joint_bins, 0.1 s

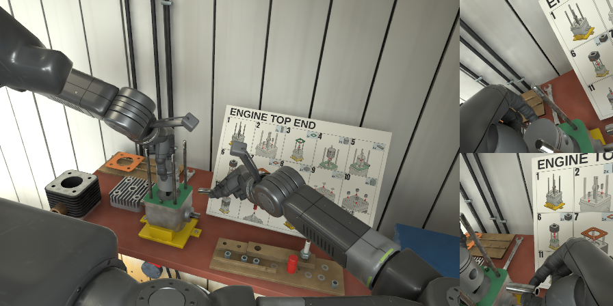R joints 85 69 -79 125 68 -35 81, 484 -135 148, 1 74 -68, 100 -1 0, 1, tips 19 35 124, 16 58 125, 7 45 63, -10 43 56, -22 41 51. L joints 125 15 -103 110 72 -85 111, 486 -12 188, 8 -5 -100, -97 -22 -7, 31, tips 16 -14 125, 15 -75 126, 6 -45 63, -10 -43 56, -22 -42 51. Torso joints 186. Base. Camera -107 -326 633, 82 23 -52, 30 -95 5

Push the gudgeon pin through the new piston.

123 127 129 126 128 139 133 0 128 128 128 128 128 128 128 128 128 128 128 128 128 128 128 128 128 128 128 128 128 128 42 128 128 128 128 128 128 128 128 128 128 128 128 128 128 128 128 128 128 128
